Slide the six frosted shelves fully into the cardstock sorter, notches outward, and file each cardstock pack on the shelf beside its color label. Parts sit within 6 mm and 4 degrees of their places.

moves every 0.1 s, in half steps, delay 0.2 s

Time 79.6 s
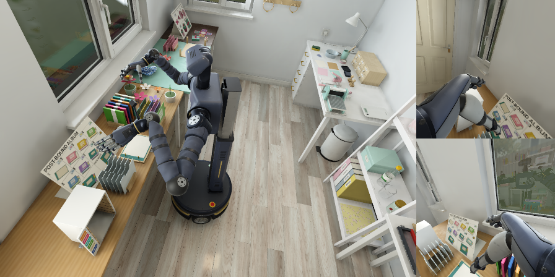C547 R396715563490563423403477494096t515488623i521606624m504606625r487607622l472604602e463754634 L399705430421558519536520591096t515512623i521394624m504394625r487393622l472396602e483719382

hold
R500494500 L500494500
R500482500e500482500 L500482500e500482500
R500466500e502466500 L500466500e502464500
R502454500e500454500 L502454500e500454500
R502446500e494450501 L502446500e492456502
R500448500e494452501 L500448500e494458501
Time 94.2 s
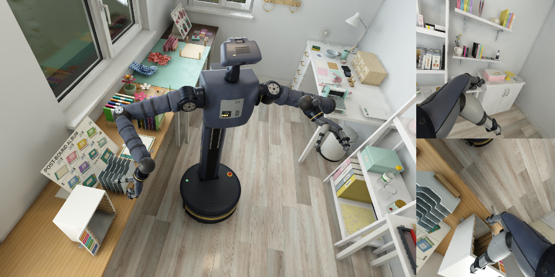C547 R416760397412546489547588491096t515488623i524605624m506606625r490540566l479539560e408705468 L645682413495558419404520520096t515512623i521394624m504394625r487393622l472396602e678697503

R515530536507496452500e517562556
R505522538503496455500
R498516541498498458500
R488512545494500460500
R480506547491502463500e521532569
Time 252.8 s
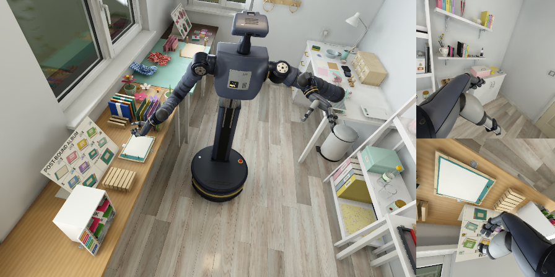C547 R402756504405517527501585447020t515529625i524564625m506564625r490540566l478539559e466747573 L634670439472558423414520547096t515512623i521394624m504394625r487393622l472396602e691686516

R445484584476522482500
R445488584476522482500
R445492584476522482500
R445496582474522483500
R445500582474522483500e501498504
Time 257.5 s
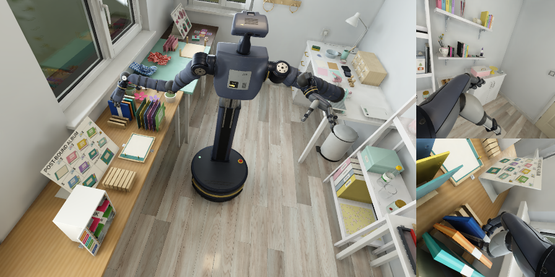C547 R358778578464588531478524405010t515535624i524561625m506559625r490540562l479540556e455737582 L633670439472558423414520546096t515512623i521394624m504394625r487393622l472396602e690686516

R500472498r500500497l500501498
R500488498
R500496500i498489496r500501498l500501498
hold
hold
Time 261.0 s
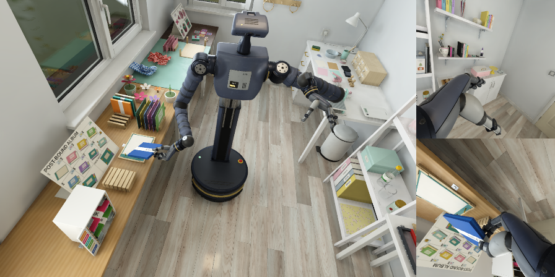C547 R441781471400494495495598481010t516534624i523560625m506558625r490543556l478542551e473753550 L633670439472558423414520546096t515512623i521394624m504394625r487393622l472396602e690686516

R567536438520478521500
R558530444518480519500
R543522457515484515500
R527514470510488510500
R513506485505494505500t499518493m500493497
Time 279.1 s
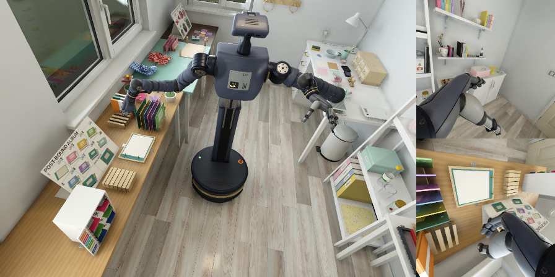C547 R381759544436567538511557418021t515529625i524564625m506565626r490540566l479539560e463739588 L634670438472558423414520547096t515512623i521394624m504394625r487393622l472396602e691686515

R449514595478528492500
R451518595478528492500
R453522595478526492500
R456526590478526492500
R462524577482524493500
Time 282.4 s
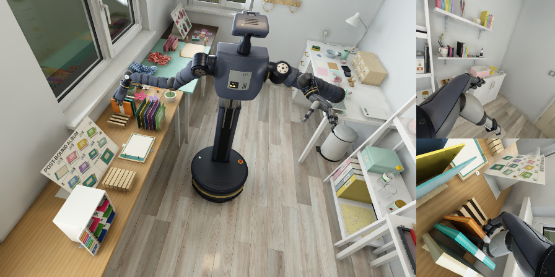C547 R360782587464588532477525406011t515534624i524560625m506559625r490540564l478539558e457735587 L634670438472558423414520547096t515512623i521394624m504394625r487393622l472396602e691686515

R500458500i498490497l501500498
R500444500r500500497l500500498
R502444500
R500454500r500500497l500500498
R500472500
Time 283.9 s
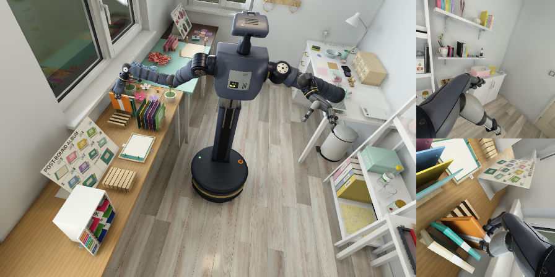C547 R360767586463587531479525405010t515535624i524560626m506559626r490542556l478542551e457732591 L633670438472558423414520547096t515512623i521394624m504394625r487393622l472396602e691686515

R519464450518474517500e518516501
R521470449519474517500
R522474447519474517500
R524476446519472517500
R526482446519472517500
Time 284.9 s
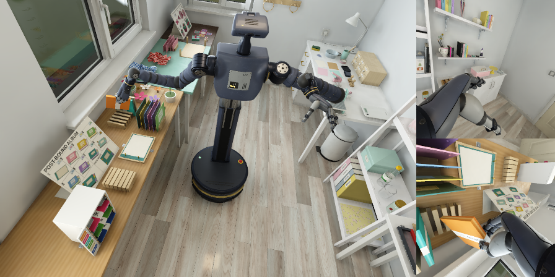C547 R370752560426560530509554416010t515535624i524560626m506559626r490543556l478542551e467737594 L634670438472558423414520546096t515512623i521394624m504394625r487393622l472396602e690686514

R542500441523474516500e513504504
R544504441523474516500e513504506
R547508438523476516500
R551508435523476516500
R554512433523476516500
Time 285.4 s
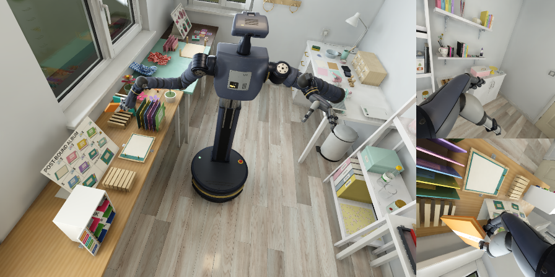C547 R380752544412542521518572433010t515535624i524560626m506559626r490543556l478542551e471739596 L633671438472558423414520547096t515512623i521394624m504394625r487393622l472396602e690686515

R556514432524476518500
R562516429524478518500
R565518426524478518500e501516475
R569520424524478518500
R571522423524480518500
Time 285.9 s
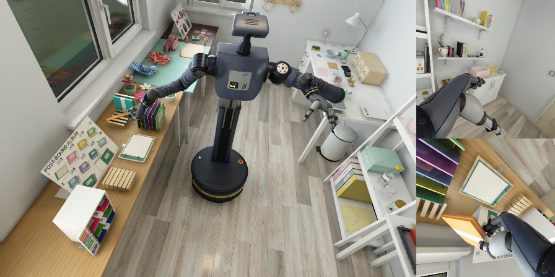C547 R394755525403524509518588455010t516535624i524560626m506559626r490543556l478542551e472740594 L634670438472558423414520546096t515512623i521394624m504394625r487393622l472396602e690686515

R571522423522482518500
R571522423520484519500
R573522423518484519500
R573520425518484517500t499518494i498489496m500492496e513528440
R573518425516486517500
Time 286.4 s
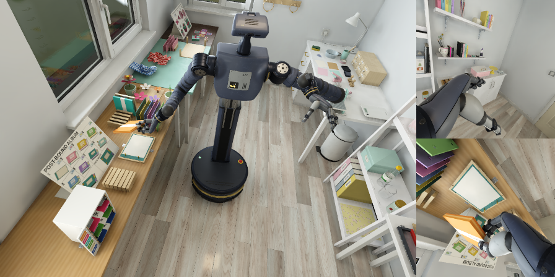C547 R413760503400507494509597477010t516535624i524560626m506558625r490543556l478542551e471745584 L634670438472558423414520546096t515512623i521394624m504394625r487393622l472396602e690686515

R573518425514486518500
R573518425514488518500
R573516425511488516500
R573512423511488516500
R573510423509490517500
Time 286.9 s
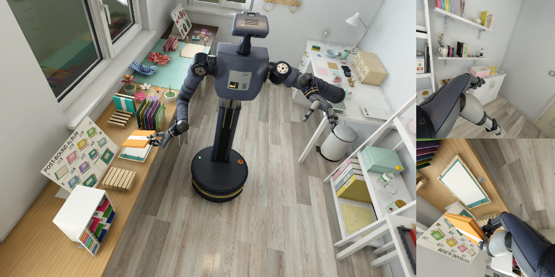C547 R433765482402493482495600492010t516534625i523560625m506558625r490543556l478542551e475752566 L634670438472558423414520546096t515512623i521394624m504394625r487393622l472396602e690686515

R575508422509490517500
R573506425507490515500
R570504428505492513500
R562502433505494513500
R547498448504494511500
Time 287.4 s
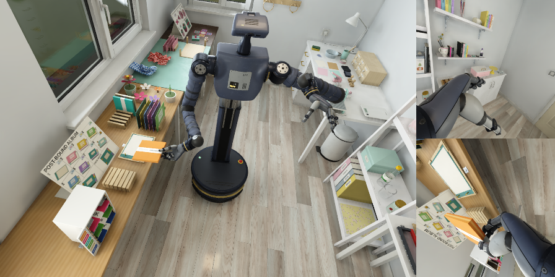C547 R453767461406481471480598499010t515534625i523560625m506558625r490543556l478542551e485756547 L634671438472558423414520546096t515512623i521394624m504394625r487393622l472396602e690686515

R532496463
R517498482500498502500
R505498495
hold
R498498500500500502500t498519493i499490497m500493498
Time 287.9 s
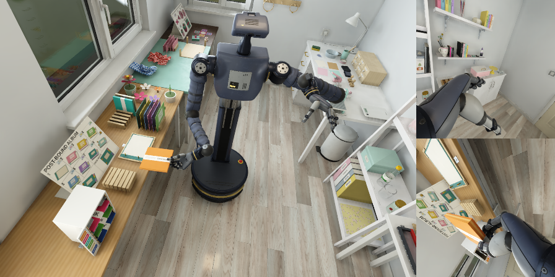C547 R464767448409475467473596501010t515534625i523560625m506558625r490543556l478542551e492755534 L634671438472558423414520547096t515512623i521394624m504394625r487393622l472396602e690686515

hold
hold
hold
R500498502 B505500500
B515500499
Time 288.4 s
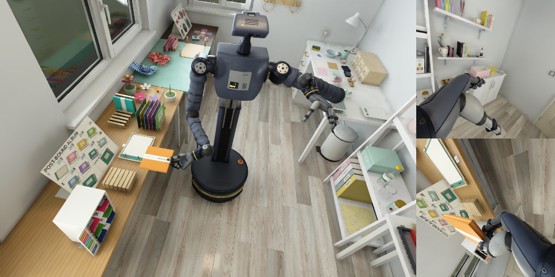C547 R464767448409474467473596501010t515534625i524559625m506558626r490543556l478542551e492755534 L634671438472558423414520547096t515512623i521394624m504394625r487393622l472396602e690686515

B526500499
B535500498
B544500497
B552500497
B559500497
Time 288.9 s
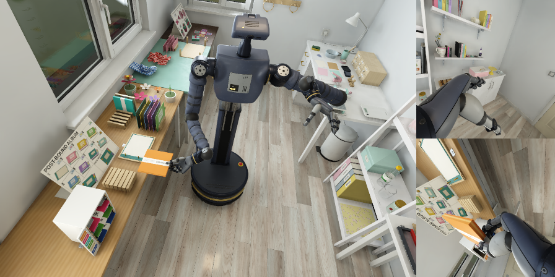C547 R463767439409474467473596501010t515534625i524559625m506558626r490543556l478542551e491755524 L633670428472558423414520547096t515512623i521394624m504394625r487393622l472396602e690686505

B564500496
Rt500519493m499493496 B567500496
B568500496
B568500496
B566500496
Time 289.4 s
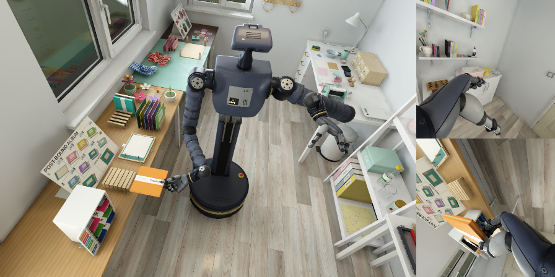C547 R460767408409474469473596501010t515534625i524559625m506558626r490543556l478542551e488755493 L629670395471558424414520548096t515512623i521394624m504394625r487393622l472396602e687686471

B562500497
B556500497
B549500497
B541500498
B532500498
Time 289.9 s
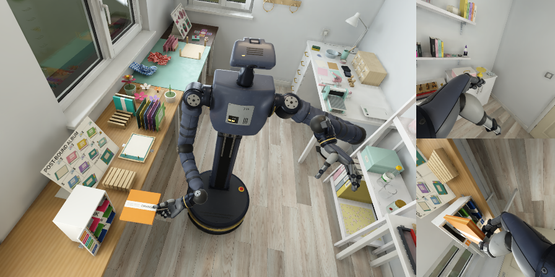C547 R455767375408475470473596502010t515534625i524559625m506558625r490543556l478542551e485755460 L624671359470558424415520549096t515512623i521394624m504394625r487393622l472396602e683686436

B522500499
B511500500
hold
hold
hold
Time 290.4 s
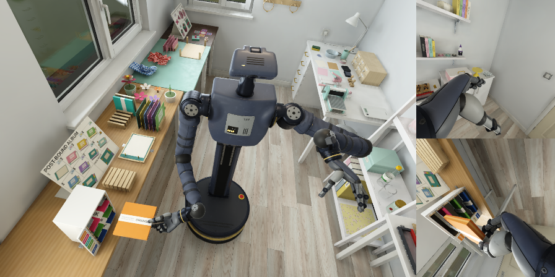C547 R453768360408475470473596502010t515534625i524559625m506558625r490543556l478542551e483755445 L622671343470558424415520549096t515512623i521394624m504394625r487393622l472396602e681686419

hold
hold
hold
hold
hold
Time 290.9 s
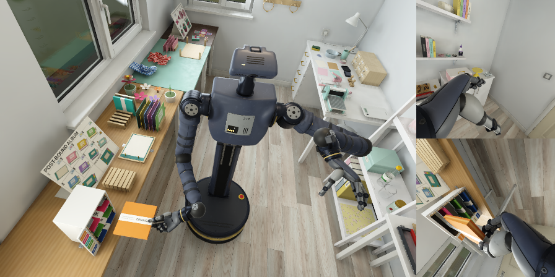C547 R453767360408475470473596502010t515534625i524560625m506558625r490543556l478542551e484755445 L622671344470558424415520549096t515512623i521394624m504394625r487393622l472396602e682686420

Rt501519493i498490496m500493498
hold
R488498500
R470498504498502502500
R454498507
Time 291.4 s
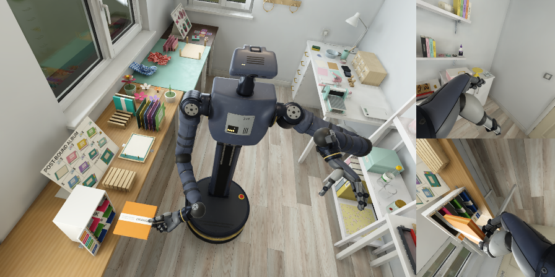C547 R453767360408475470473596502010t515534625i523560625m506558625r490543556l478542551e484755445 L622670345470558424415520549096t515512623i521394624m504394625r487393622l472396602e682686420

R447496508498504502500
R445496509499504504500
R445498509499504504500
R447498508
R451496508498502502500
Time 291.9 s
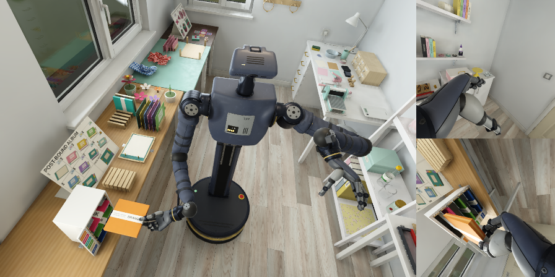C547 R442767362408473473471596501010t515534625i523560625m506558625r490543556l478542551e478755447 L622670345470558424415520549096t515512623i521394624m504394625r487393622l472396602e682686420

R460496506498502502500
R474498503
R484498503
R490498502
hold
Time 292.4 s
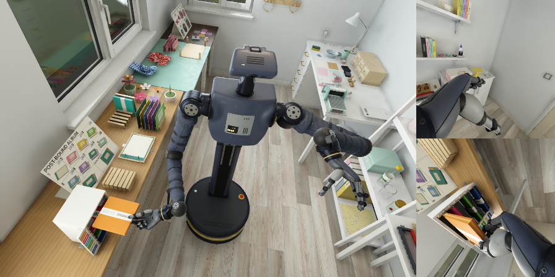C547 R430766364408471475470595501010t515534625i523560625m506558625r490543556l478542551e472754449 L622670345470558424415520549096t515512623i521394624m504394625r487393622l472396602e682686420

R498498500
hold
hold
hold
R504498501504496501500
R508498500506494501500
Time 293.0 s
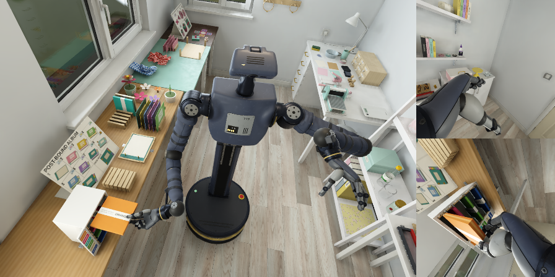C547 R429766364408471475470595501010t515534625i523560625m506558625r490543556l478542551e471753449 L622670345470558424415520549096t515512623i521394624m504394625r487393622l472396602e682686420

R504498501504494501500
R496498501
R492500502
R492500502502500500500
hold
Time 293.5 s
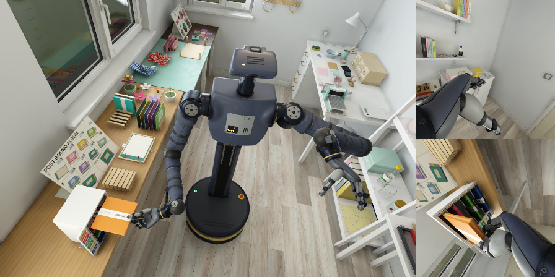C547 R429766364409472471470595502010t515534625i523560625m506558625r490543556l478542551e470753451 L622670345470558424415520549096t515512623i521394624m504394625r487393622l472396602e682686420

hold
R500498502
hold
hold
hold
R498498500
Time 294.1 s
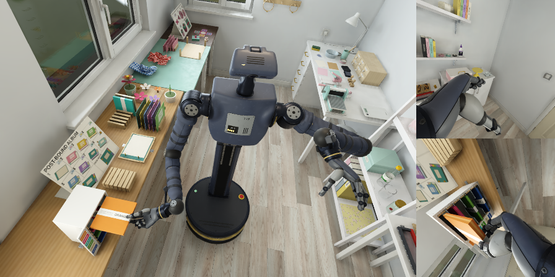C547 R428766364408473470471596503010t515534625i523560625m506558625r490543556l478542551e469753451 L622670345470558424415520549096t515512623i521394624m504394625r487393622l472396602e682686420

R494498501
R490498502
R489498504
R489498504
R488498502
R490498502
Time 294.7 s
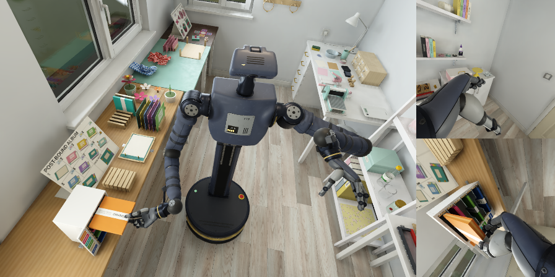C547 R426766365408473470471596503010t515534625i523560625m506558625r490543556l478542551e468753451 L622670345470558424415520549096t515512623i521394624m504394625r487393622l472396602e682686420

R490498502
R492498502
hold
hold
hold
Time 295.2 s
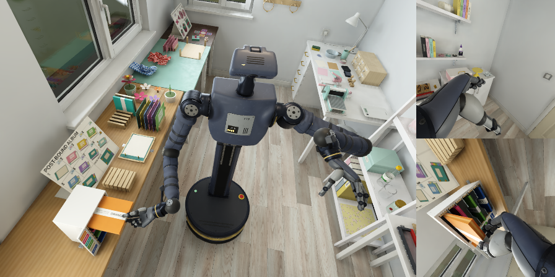C547 R424766365408473470470595503010t515534625i523560625m506558625r490543556l478542551e467753452 L622670345470558424415520549096t515512623i521394624m504394625r487393622l472396602e682686420

R480500504
R459500508
R443502511
R439502512
R439502512
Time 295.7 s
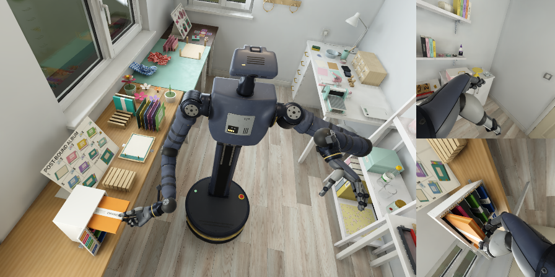C547 R418766366409473470470595503010t515534625i523560625m506558625r490543556l478542551e465752453 L623671345470558424415520549096t515512623i521394624m504394625r487393622l472396602e682686420

R439502512
R443502511
R451502509
R463502507
R476500505
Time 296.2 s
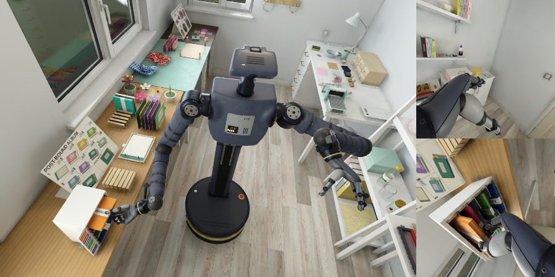C547 R402767369408473470470595503010t515534625i523560625m506558625r490543556l478542551e457749456 L622670345470558424415520549096t515512623i521394624m504394625r487393622l472396602e682686420

R489500504t499519493m500494498
R498500502
hold
hold
Rt500515495i499492497m500495498
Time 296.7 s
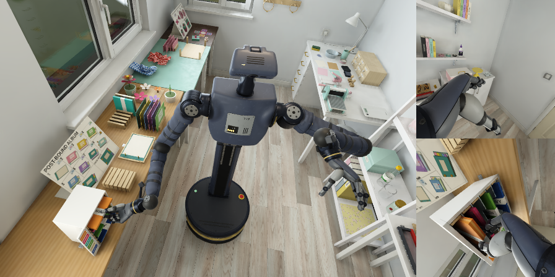C547 R398768370409473470470595503010t515534625i523560625m506558626r490543556l478542551e454748457 L623671345470558424415520549096t515512623i521394624m504394625r487393622l472396602e682686420

Rt500505498i500497499m500498499
Rt500499500i500501500m500501500
Rt500498500i500502500m500503500
Rt500497500i500504500m500504500
R500500500t500497500i500504500m500504500
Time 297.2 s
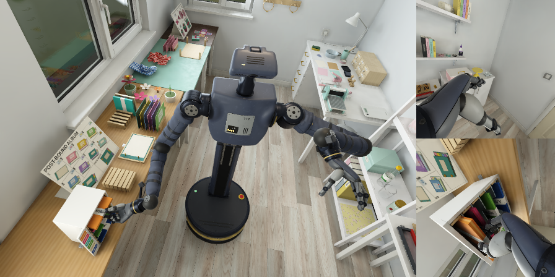C547 R398768370409473470470595503013t515532625i524561625m506559626r490543556l478542551e454748457 L622670345470558424415520549096t515512623i521394624m504394625r487393622l472396602e682686420

Rt500497500
Rm500503500r500499501l500499501
R504500499
R522500496
R539500492r500500502l500500501
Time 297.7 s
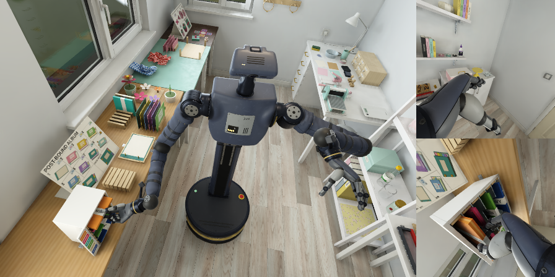C547 R398768370409472470470595503021t515529625i524564625m506565626r490542557l478541552e455748457 L623670345470558424415520549096t515512623i521394624m504394625r487393622l472396602e682686420

R545494489i500499500r500498503l501499504
R539484488t500501500m500499500r500499506l501499503
R518478488r500500504
R495478493r500500503l500500502
R473486499r500500502
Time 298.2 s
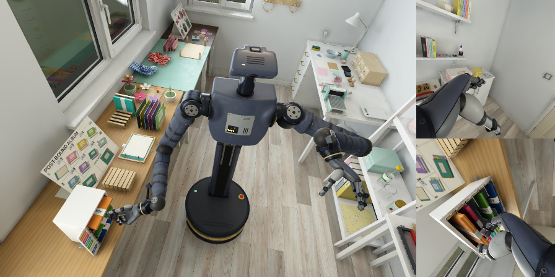C547 R407765367409472470470595503021t515529625i524564625m506565626r490541562l479540555e458749455 L623671345470558424415520549096t515512623i521394624m504394625r487393622l472396602e682686420

R462496505
R465500507r500500502l500500502
R475500507r500500502
Ri500501501
R496500501l501500501
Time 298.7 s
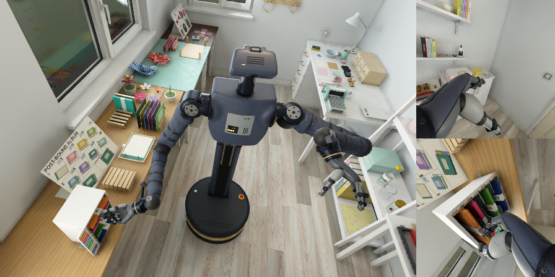C547 R400763367409472470470595503020t515529625i523563625m506564626r490541564l478540558e455748455 L622670345470558424415520549096t515512623i521394624m504394625r487393622l472396602e682686420

Ri501502501
hold
R500500498
R516500497i501503501
R537500493
R559500489i500501500
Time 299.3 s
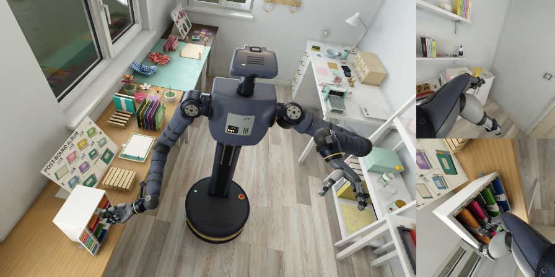C547 R400763368409472470470595503020t515529625i524563625m506564626r490541565l479540559e454747455 L623671345470558424415520549096t515512623i521394624m504394625r487393622l472396602e682686420

R571498486i499499499
R575498488
R573498488
R559500489r500499501
R541500492
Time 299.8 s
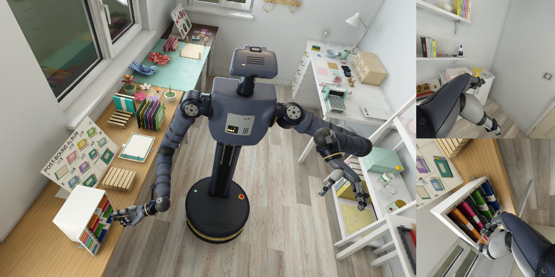C547 R415763365409473470470595503020t515529625i524564625m506564626r490541565l479540559e461751453 L623671345470558424415520549096t515512623i521394624m504394625r487393622l472396602e682686420

R522500496
hold
R500500500
hold
hold
